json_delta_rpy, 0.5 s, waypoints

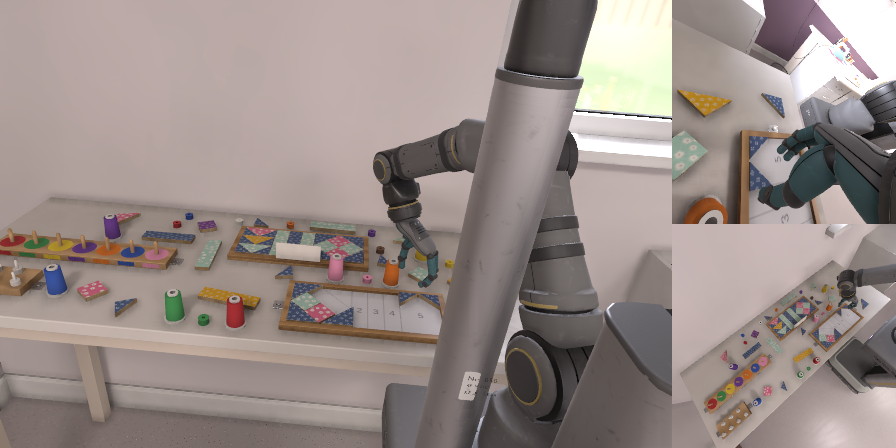R 406 135 75, 11 11 -99, -69 -70 -16, 45, tips 13 10 105, 20 68 106, 6 68 106. Base. Camera -373 271 567, 89 3 -46, 7 -100 7

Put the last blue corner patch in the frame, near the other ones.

{"arm": {"position": {"x": -34.0, "y": -86.5, "z": 17.5}, "rotation": {"roll": -3.7, "pitch": 3.8, "yaw": 0.4}, "grip": 0.57, "thumb": {"thumb_x": 0.1, "thumb_y": -0.7, "thumb_z": 0.0}, "index": {"index_x": 0.0, "index_y": 0.4, "index_z": 0.0}, "middle": {"middle_x": 0.0, "middle_y": 0.3, "middle_z": -0.1}}, "base": {"forward": 0.0, "left": -0.1, "turn_left": 0.0}}
